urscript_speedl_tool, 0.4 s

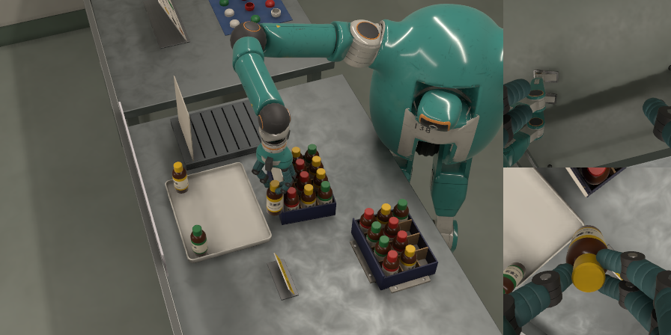R 1 1384 1155, -2 100 0, 93 1 -36, 15, tips 0 -18 145, 12 15 147, -12 14 146. L 907 1332 1134, 0 100 0, -9 0 -100, 90, tips 0 54 146, 12 -53 147, -12 -53 147. Base. Camera 1619, -3 75 66, 100 4 0

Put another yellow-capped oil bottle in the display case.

speedl(in_tool([0.077, 0.230, -0.005, -0.01, 0.00, 0.07]), a=5) # right
rq_move(254) # right
set_thumb([0.000, 0.000, 0.000]) # right
set_index([0.000, 0.000, 0.000]) # right
set_middle([0.000, 0.000, 0.000]) # right
speedl(in_tool([0.000, 0.000, 0.000, 0.00, 0.00, 0.00]), a=5) # left
rq_move(73) # left
set_thumb([0.000, 0.000, 0.000]) # left
set_index([0.000, 0.000, 0.000]) # left
set_middle([0.000, 0.000, 0.000]) # left
set_base([0.000, 0.000, 0.000])
